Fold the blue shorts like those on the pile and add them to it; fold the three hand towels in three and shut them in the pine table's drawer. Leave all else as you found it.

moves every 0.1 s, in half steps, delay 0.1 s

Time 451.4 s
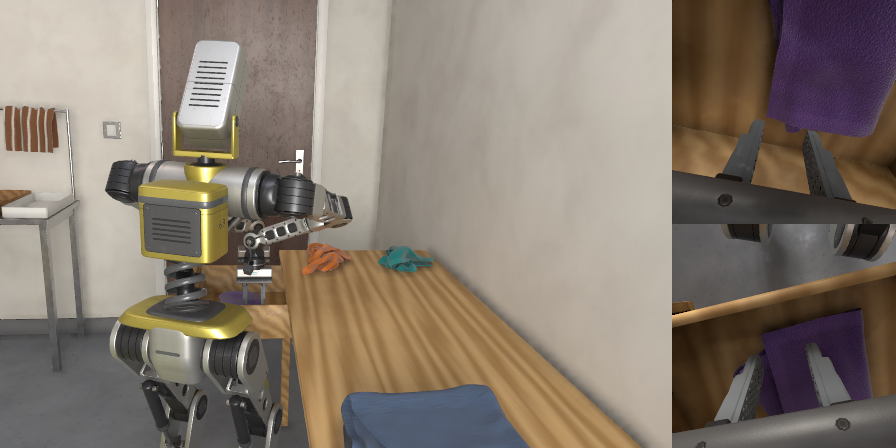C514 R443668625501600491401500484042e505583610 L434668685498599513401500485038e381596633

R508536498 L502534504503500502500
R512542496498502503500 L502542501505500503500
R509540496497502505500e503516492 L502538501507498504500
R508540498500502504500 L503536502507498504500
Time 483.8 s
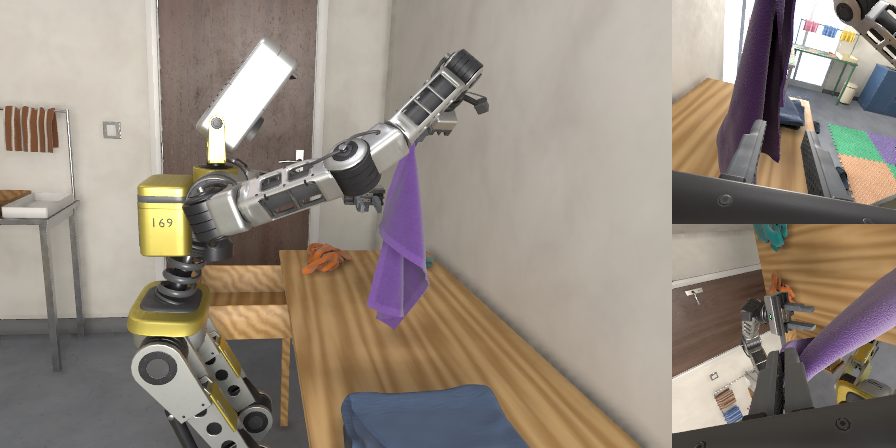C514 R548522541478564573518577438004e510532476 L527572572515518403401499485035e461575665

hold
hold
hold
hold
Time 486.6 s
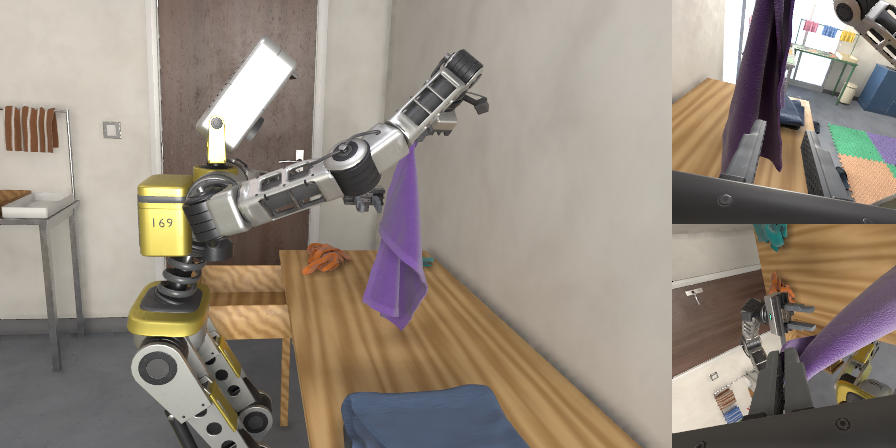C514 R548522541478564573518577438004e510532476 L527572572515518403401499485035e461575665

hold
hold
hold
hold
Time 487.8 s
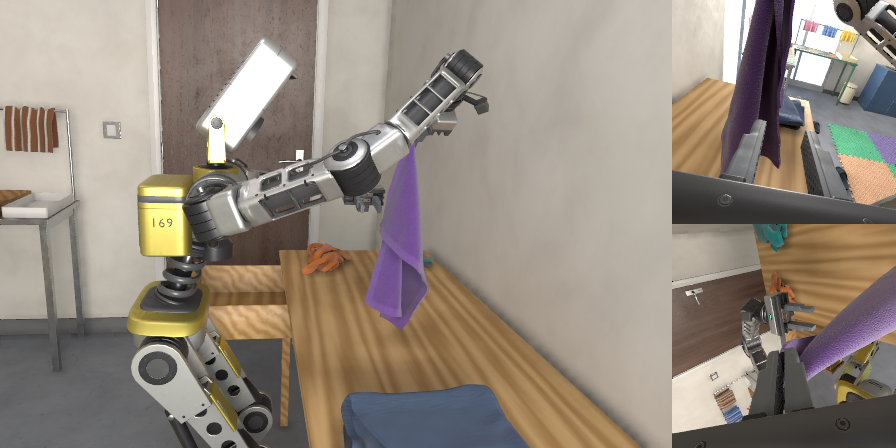C514 R548522541478564573518577438004e510532476 L527572572515518403401499485035e461575665

hold
hold
hold
hold
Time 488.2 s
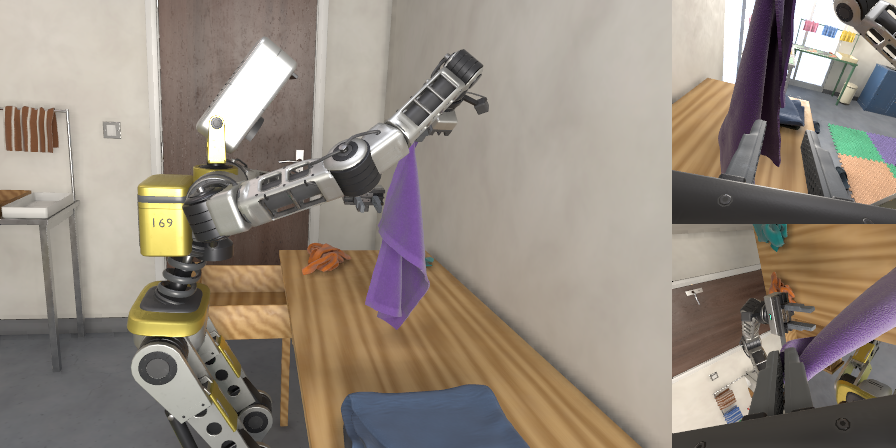C514 R548522541478564573518577438004e510532476 L527572572515518403401499485035e461575665

hold
hold
hold
hold
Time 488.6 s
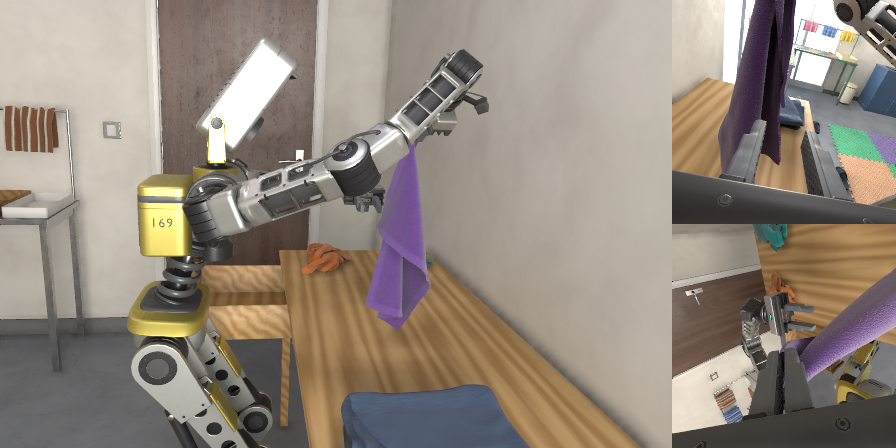C514 R548522541478564573518577438004e510532476 L527572572515518403401499485035e461575665

hold
hold
hold
hold
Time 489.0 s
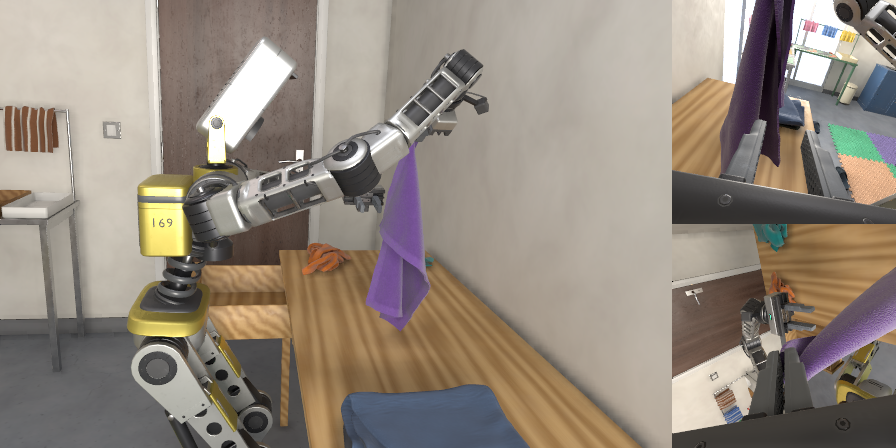C514 R548522541478564573518577438004e510532476 L527572572515518403401499485035e461575665

hold
hold
hold
hold
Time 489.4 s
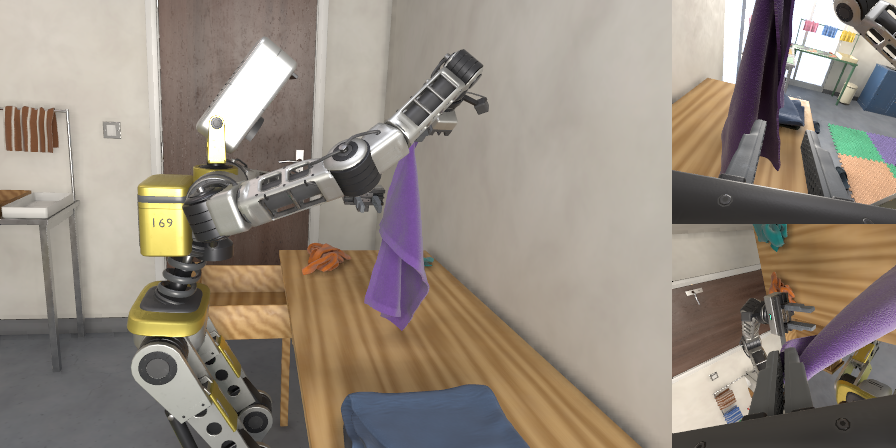C514 R548522541478564573518577438004e510532476 L527572572515518403401499485035e461575665

hold
hold
L506500480507504500493
L511498460516508501500
L512498451519510500500
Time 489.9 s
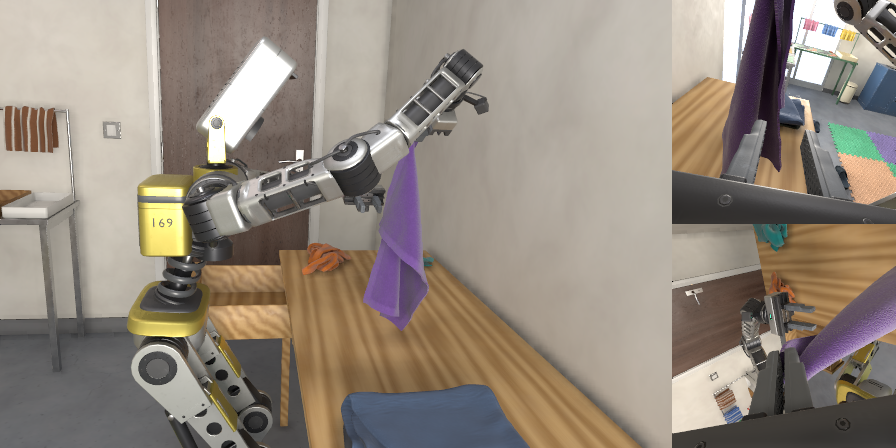C514 R548522541478564573518577438004e510532476 L528572569513521403401500487028e465573663

L511498453519510500500
L513498454519508500500
L513498454518508502500
L509502460511506502500
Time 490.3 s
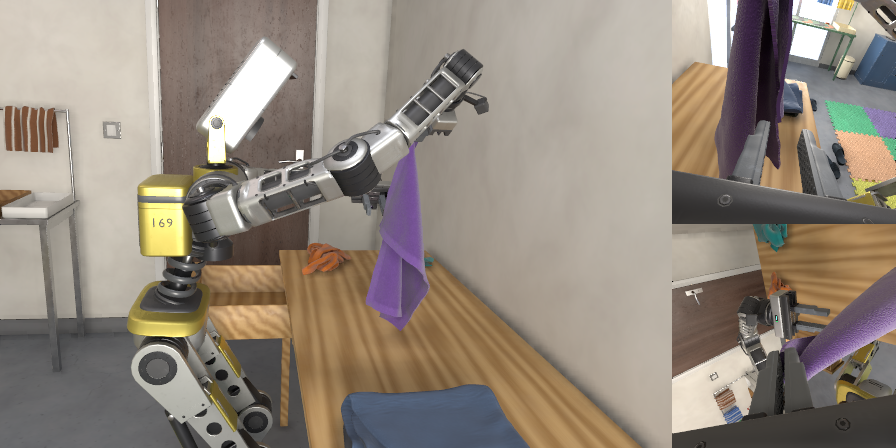C514 R548522541478564573518577438004e510532476 L531571558506535406400501494028e477568655

L503508469e517492485
L501512472
L499512471
L500512469
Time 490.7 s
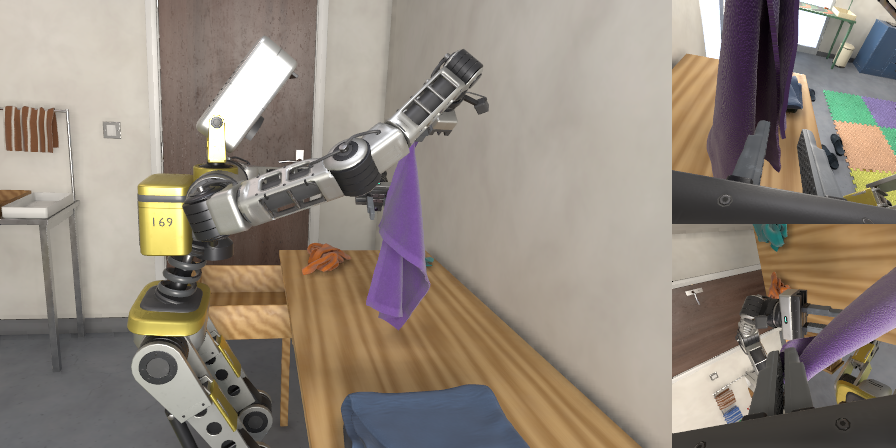C514 R548522541478564573518577438004e510532476 L532573551504537407400500496028e480568652

L500512469
L501512472
L502512475
L501506484
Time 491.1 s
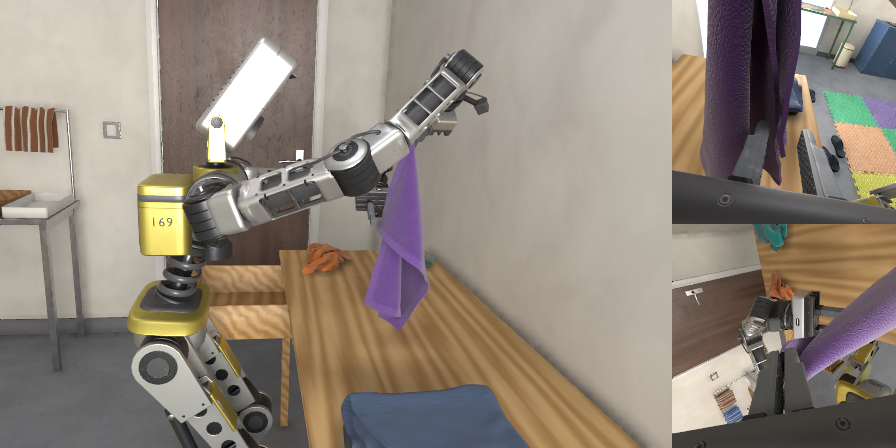C514 R548522541478564573518577438004e510532476 L532575545504537407400500496028e483569648

L500502493
hold
L500500500501500498472
hold
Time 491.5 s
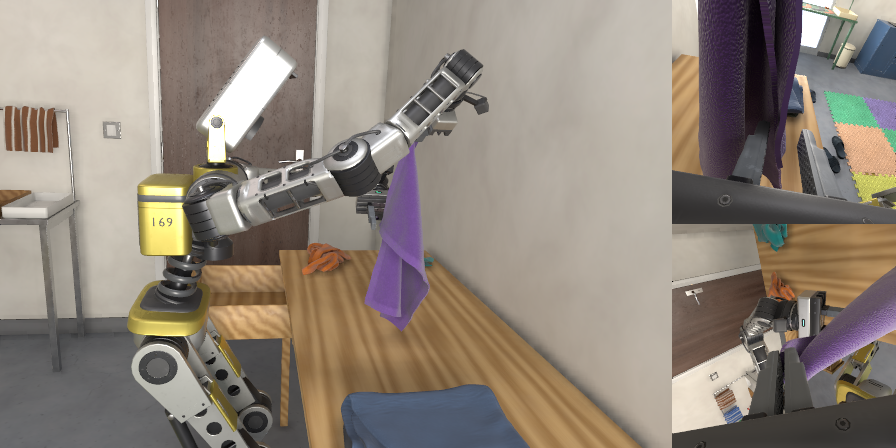C514 R548522541478564573518577438004e510532476 L532576543504537407400500496028e484569648

hold
hold
hold
hold
